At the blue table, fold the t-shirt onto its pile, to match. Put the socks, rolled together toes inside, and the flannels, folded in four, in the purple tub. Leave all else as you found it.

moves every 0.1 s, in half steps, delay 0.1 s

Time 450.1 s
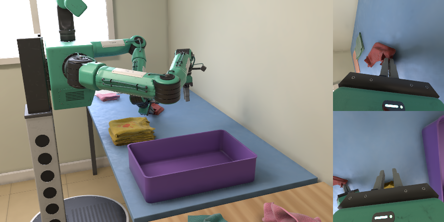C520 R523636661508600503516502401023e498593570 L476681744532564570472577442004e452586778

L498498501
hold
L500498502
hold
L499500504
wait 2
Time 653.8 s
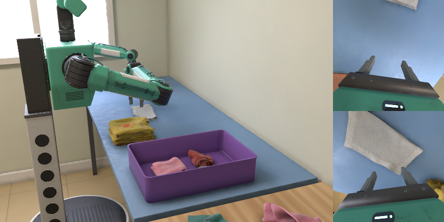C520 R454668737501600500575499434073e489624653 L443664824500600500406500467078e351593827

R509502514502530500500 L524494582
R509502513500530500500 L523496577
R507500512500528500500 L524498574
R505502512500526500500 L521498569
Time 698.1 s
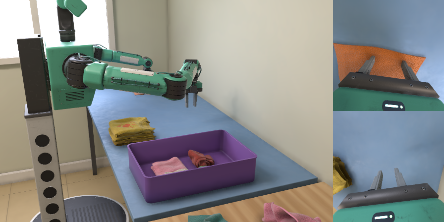C520 R530655693500600500595500532035e506601603 L463685855500600500406500467078e377605826

L507500444500502500500
L508502442
L508502440
L508500440
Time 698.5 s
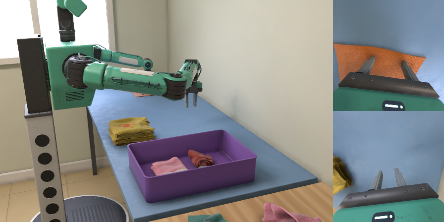C520 R530655693500600500595500532035e506601603 L465685843500600500405500468078e376606826

L509502438
L509502436
L510500434
L510502434
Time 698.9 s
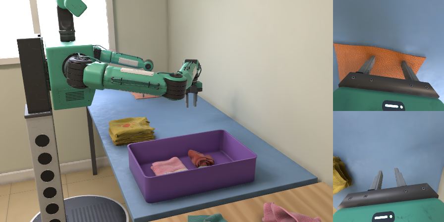C520 R530655693500600500595500532035e506601604 L467685830500600500405500468078e376607826

L510502434
L507502446
L503502472
hold
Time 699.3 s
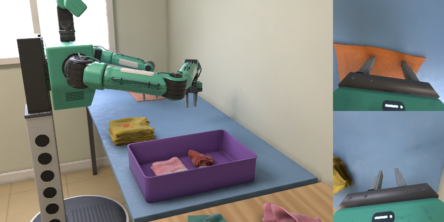C520 R530655693500600500595500532035e505601604 L469685819500600500405500468078e378608825

hold
L500502492
L504502468
L507502444
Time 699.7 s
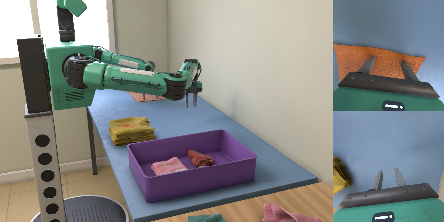C520 R530655693500600500595500532035e505601604 L470685816500600500405500468078e379608825

L510502432500502500500
L510502431
L510502431
L508502432
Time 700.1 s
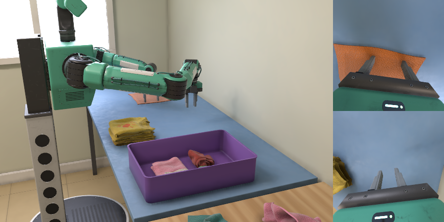C520 R530655693500600500595500532035e506601604 L472685802500600500405500469078e383610824

L509502430
L510502431
L510502432
L510502432
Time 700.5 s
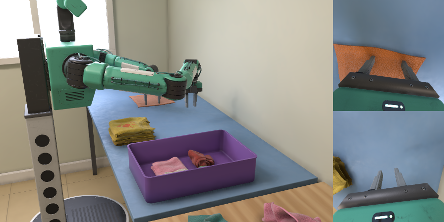C520 R530655693500600500595500532035e506601604 L475685788500600500405500469078e388613822

L510502432
L508502434
L510502434
L509502436500502500500
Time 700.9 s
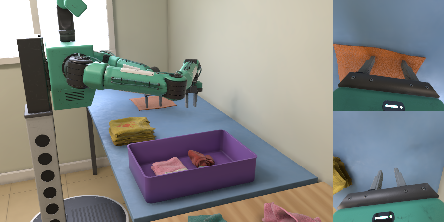C520 R530655693500600500595500532035e506601604 L477685774500600500405500469078e395616819

L509502436
L508502440
L508502442
L508502442
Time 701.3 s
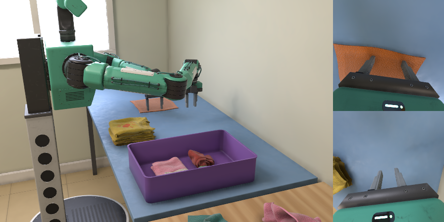C520 R530655693500600500595500532035e505601604 L479685762500600500405500469078e403620815

L508502442
L507502446
L506502450
L506502450
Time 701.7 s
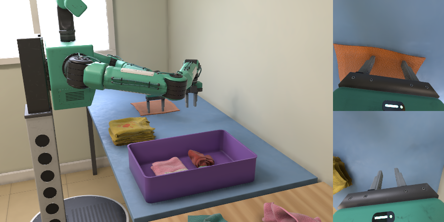C520 R530655693500600500595500532035e506601604 L481685750500600500405500469078e409622811

L507502452
L507502454
L506502456
L505502460
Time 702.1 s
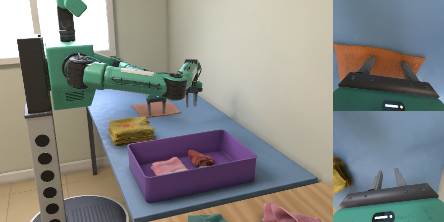C520 R530655693500600500595500532035e506601604 L482685741500600500405500469078e415625806

L505502464
L503502464
L504502466
L503502470
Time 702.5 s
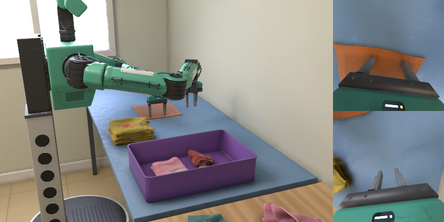C520 R530655692500600500595500532035e506601604 L484685733500600500405500470078e420626802

L502502482
hold
hold
L498502500
L498500500
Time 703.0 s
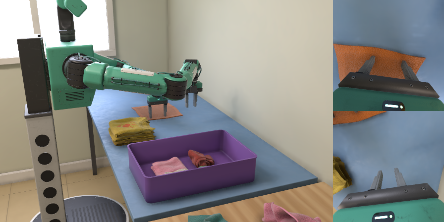C520 R530655692500600500595500532035e506601604 L484685731500600500405500469078e421627801

R497500503 L498492500
R496502509500498500497 L498482500
R495504513 L500474502
R493504513500500500496 L499470504
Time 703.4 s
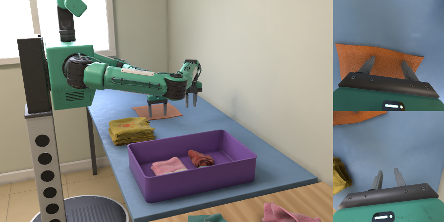C520 R530656694500600500594500533032e506601605 L484681731500600500405500470078e421626801

R492506517 L499472504
R491506519 L501478506500500500493
R491508522 L501482513
R490510524 L502486519502500500489
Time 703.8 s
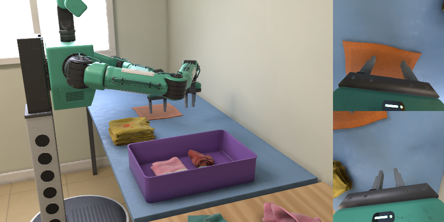C520 R528658698500600500594500533030e506603609 L484677733500600500405500469071e421623802

R489510530 L505488530
R488512534 L509490541500498500491
R487514538 L512490552
R484514539 L512492561500498500491
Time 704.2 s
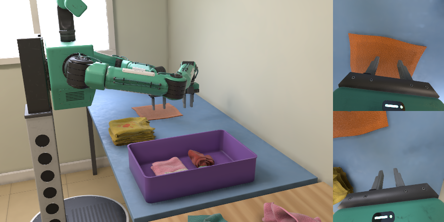C520 R526661706500600500594500533030e505605616 L486675742500600500405500469054e418621806

R484514541 L515492567
R483516543e495502546 L516492572500500500491
R486516542e494504544 L516494570
R486514540 L514496569500498500494
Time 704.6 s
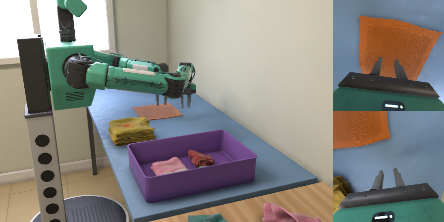C520 R523665716500600500594500533030e504606625 L490674757500600500405500468036e413618810

R484516539 L514496563
R485516537 L513496557
R486518534 L511498550e494488507
R489518530 L510502546
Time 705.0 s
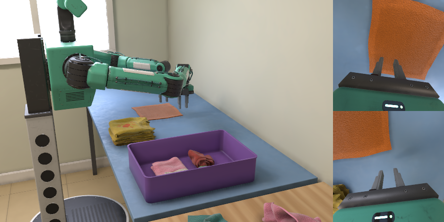C520 R520669724500600500594500533030e502608634 L493673771500600500405500468030e410616813

R489518530 L509504541
R489516528 L507506539
R490516526 L508508537
R490516524 L507508532
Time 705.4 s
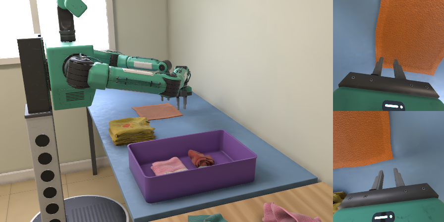C520 R518673731500600499594501533030e499610641 L495675780500600500405500468030e408615814

R491514522 L507508530
R491512520 L506510528
R491514519 L504510526
R492512517 L503508521
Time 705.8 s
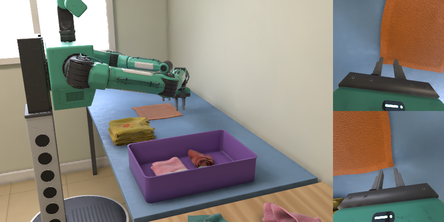C520 R517677736500600500594500533030e497612646 L497678787500600500405500468030e408616814

R493510513 L504506519
R493508511 L503506515
L501502506
L500498500
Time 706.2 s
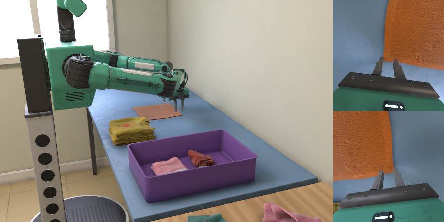C520 R516679739500600500594500533030e495613649 L498680790500600500405500468030e407616814

hold
hold
R499506498 L499506498
R499516498 L499514496
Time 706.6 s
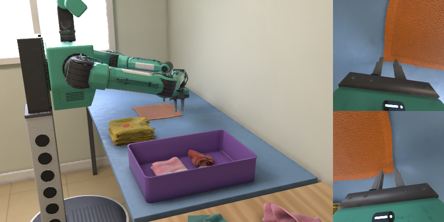C520 R516679739500600500594500533030e495613649 L498680790500600500405500468030e407616814

R497520497 L499516496
R497518495 L499514496
R499510496 L499508496
hold
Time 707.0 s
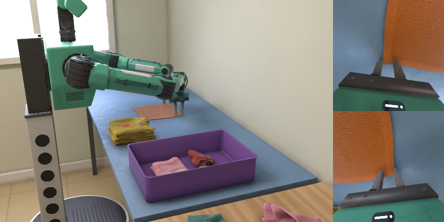C520 R516683739500600500594500533030e494616649 L498683790500600500405500468030e408618813

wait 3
R499498498
R499500498 L499500498
R499504498 L499502498
R499504498 L499504498
R499504498 L499504498
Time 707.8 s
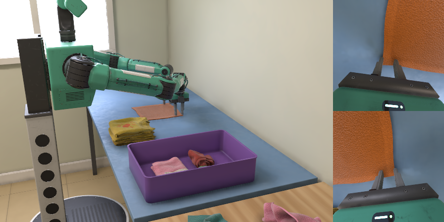C520 R516684739500600500594500533030e494616650 L498684790500600500405500468030e408618813

R499506498 L499506498
R499504498502500500493 L499506498500500500493
R497504497 L497506497
R495504497500500500494 L495506497500500500494
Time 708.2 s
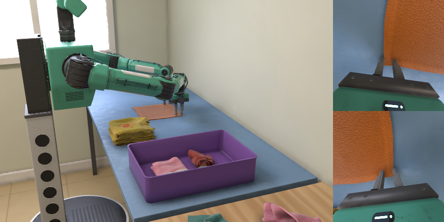C520 R515684739500600501594500533023e494616649 L498685790500600500405500468023e408618813

R493504494 L493504496
R493506494500500500495 L493506496500500500494
R491506494 L493504496
R491506494500500500495 L491504496500500500495
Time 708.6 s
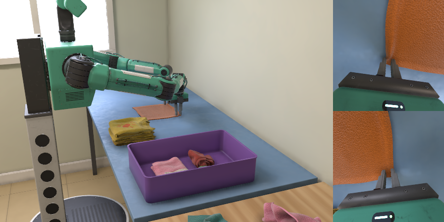C520 R514684738500600501594500533015e494617649 L497685789501600500405501468014e407618814

R491504494 L490506498
R493506494500500502494 L490506498501500502497
R493506494500500502494 L490504498
R493506494 L492504498
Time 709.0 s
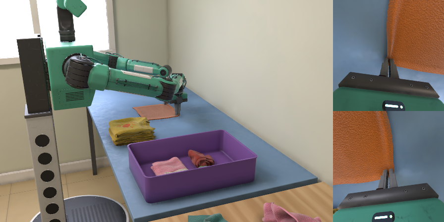C520 R513684738500600501594500533005e495617648 L496685789500600500405500468005e406618814

hold
R495504495
R497504495498500500490
hold
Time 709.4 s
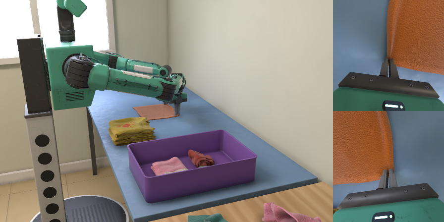C520 R513684738500600500594500533004e495617648 L495685789500600500405500468005e406618814

R499506496 L496506499
hold
hold
L496504499
hold
L496506499
hold
hold
L496504499
hold
R499504496 L496506499
hold
R499506496
L496504499
hold
hold
L496506499
hold
hold
hold
L496504499
hold
L496506499
hold
R499504496
hold
R499506496 L496504499
hold
hold
L496506499
hold
hold
hold
hold
hold
L496504499
hold
L496506499
hold
hold
hold
hold
hold
L496504499
hold
L496506499
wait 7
R497492495500500500500 L494492499500500498500
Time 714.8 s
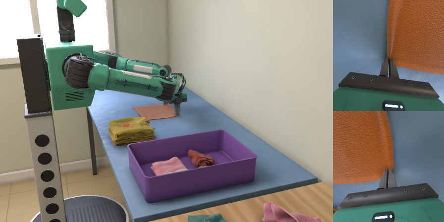C520 R513684738500600500594500533004e495617648 L495685789500600500405500468005e406618814

R493480494501500496500 L492480498501500496500
R489468493501502494500 L491466496503500495500
R488460491501502494500 L487458495503500495500
R484456490502500492500 L483456494504500493500
